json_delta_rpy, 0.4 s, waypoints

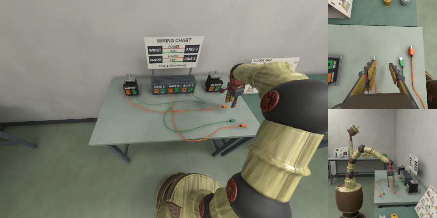R 663 -120 105, 12 -30 -95, -92 -39 0, 42. Camera 48 210 703, 58 16 -80, 26 -96 0

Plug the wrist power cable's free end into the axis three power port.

{"arm": {"position": {"x": 32.8, "y": 21.8, "z": -57.2}, "rotation": {"roll": 0.1, "pitch": 0.1, "yaw": 0.3}}}
